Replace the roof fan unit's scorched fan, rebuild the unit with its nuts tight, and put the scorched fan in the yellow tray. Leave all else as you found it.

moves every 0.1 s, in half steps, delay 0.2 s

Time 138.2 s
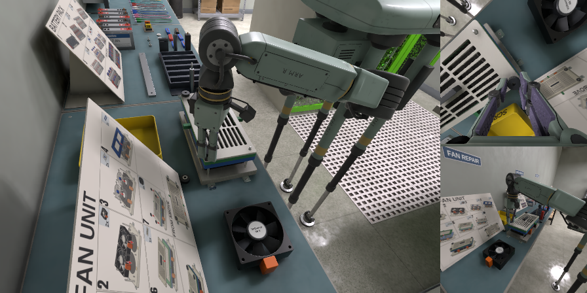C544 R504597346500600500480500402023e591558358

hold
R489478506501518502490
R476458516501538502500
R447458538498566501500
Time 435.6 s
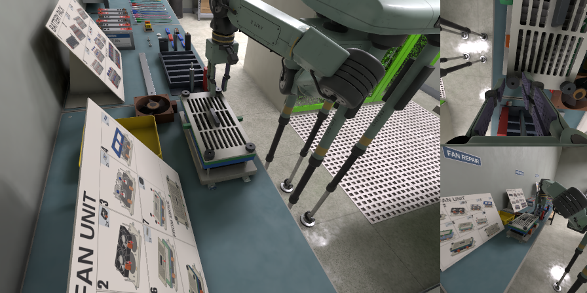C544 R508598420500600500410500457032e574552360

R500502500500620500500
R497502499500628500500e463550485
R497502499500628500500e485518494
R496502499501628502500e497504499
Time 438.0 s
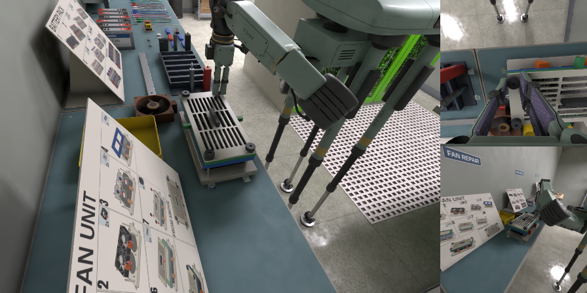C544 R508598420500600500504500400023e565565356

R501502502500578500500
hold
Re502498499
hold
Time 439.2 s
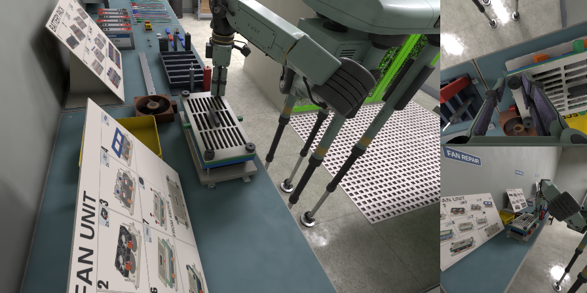C544 R508598420500600499524499403032e573554360

R500500500500376500500e502500499
R500500500502374499500e505494503
R500500500500374500500e500500500
R500500500500372500500e499504498
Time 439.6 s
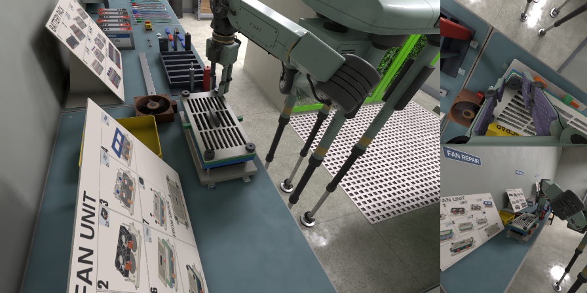C544 R508598420500600500590500457032e573554360

R500500500500372500500e500502500
R500500500500374500500e503496501
R500500500500372500500e500498500
R500500500500374500500e497504497
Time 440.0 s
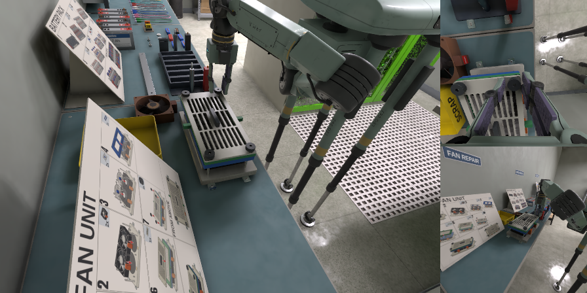C544 R508598420500600500590500543032e573554360

R499500498500372500500e497506497
R500500500500376500500e500502500
R500500500500372500500e503498501
R500500500500372500500e505494503
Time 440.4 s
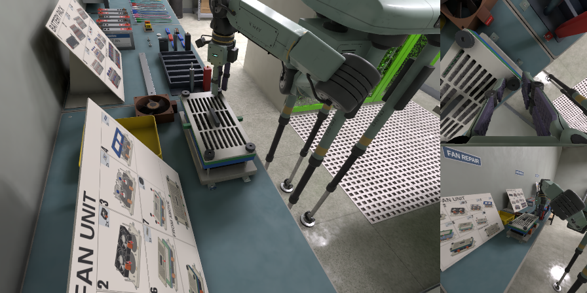C544 R508598420500600500523500597032e573554359

R500500500500374500500e499502498
R500500500500376500500e497504499
R500500500500372500500e500500500
R500500500500374500500e505492503
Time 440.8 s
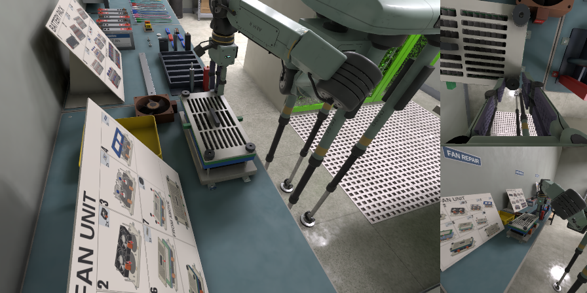C544 R508598420500600500438500579032e573554359

R500500500500374500500e508490504
R500500500500374500500e508490506
R500500500500382500500e516478511
R500500500500422500500
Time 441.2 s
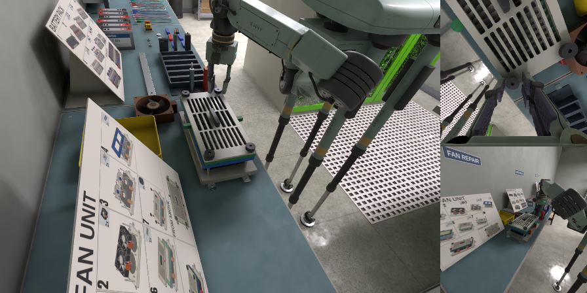C544 R508598420500600500400500502032e574552360

R500500500500468500500
hold
hold
R500500500500550500487
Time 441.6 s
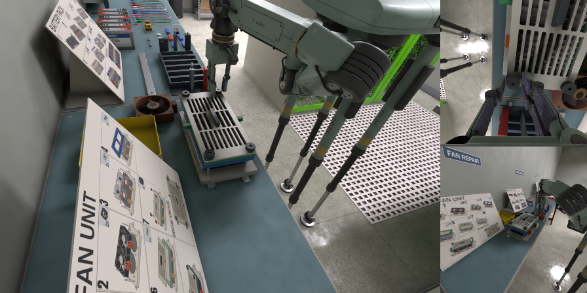C544 R508598420500600500410500457032e577549362

R501500502500600500500e454566469
R500500500500626500500
R498500501500626500500e453564478
R496500499500624500500e473532490
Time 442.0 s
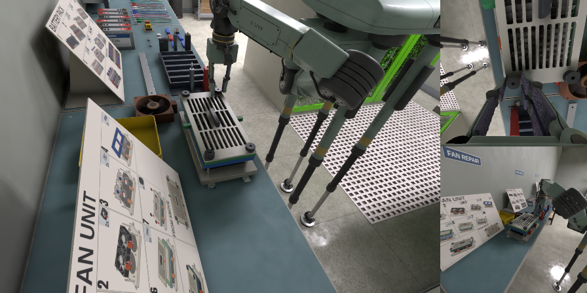C544 R509598420500600500400500500024e570559357

R496500499501628502500e488516496
R496500499501628502495e495508497
R496500501501628502500e497504499
R494500502501626502500e498500501
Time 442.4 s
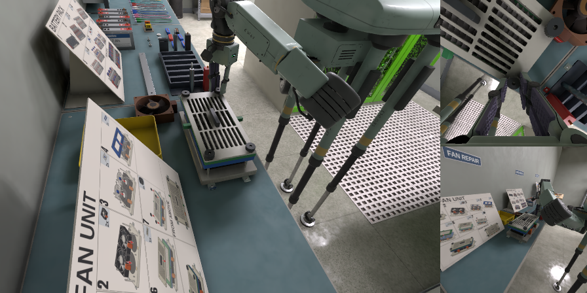C544 R509598420501600500437500578023e566564356

R494500502501628502500e500498500
R494500502501626502500e500498500
R494500502501624502500e500500500
R495500504501624502500e505492503
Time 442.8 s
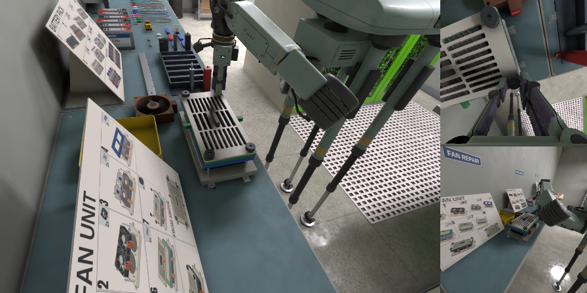C544 R509598419501600500522500598023e566564356

R495500504503628501500e505494503
R497500503503628501500e503498501
R497500503503628501500e497506499
R497500505501628502500e496504499
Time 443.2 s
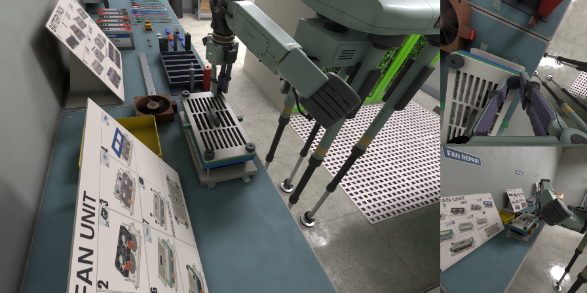C544 R509598419501600499589500545023e566564356

R497500505501628502500e496504499
R497500505500626500500e497502499
R499500504502626499500e500500500
R499500503502630499500e502500499
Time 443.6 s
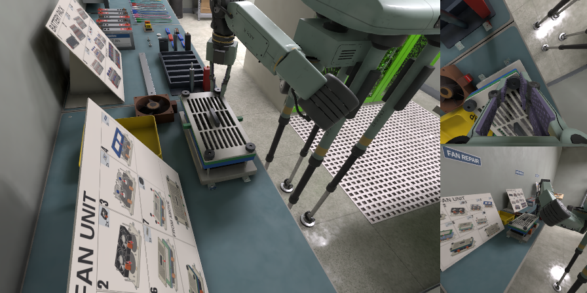C544 R508598419500600499591500460023e565565356

R499500503502628499500e500500500
R499500503500628500500e504494501
R499500503500628500500e499502498
R499500503500624500500e489512497
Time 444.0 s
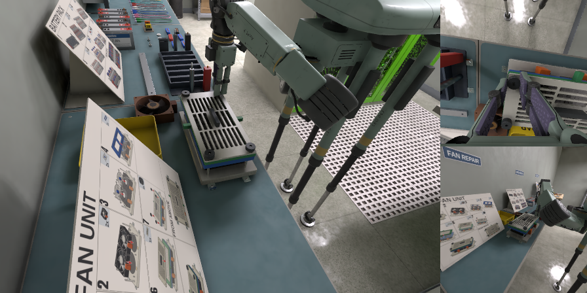C544 R508598420500600500525500403023e566564356

R499500503500616500500e472536492
R498500501500576500500
R498500501501534502500
hold
